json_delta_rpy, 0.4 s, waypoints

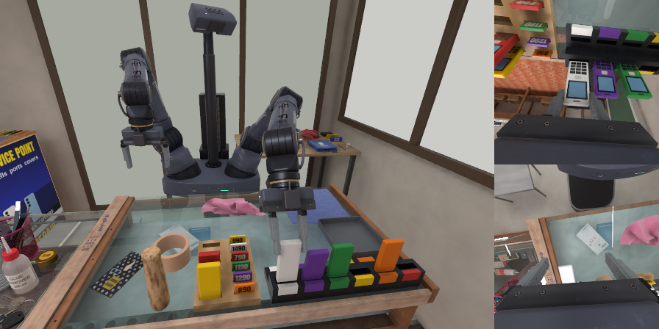R 387 -182 1101, 0 0 -100, 0 100 0, 110. L 746 206 1064, 57 3 -82, -6 100 0, 45. Base. Camera 1100 83 1405, -91 8 -40, 8 100 2

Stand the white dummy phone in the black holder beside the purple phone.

{"right": {"rotation": {"roll": 0.0, "pitch": -0.1, "yaw": 0.0}}, "left": {"position": {"x": -0.6, "y": -0.2, "z": -10.6}, "grip": 0.37}}
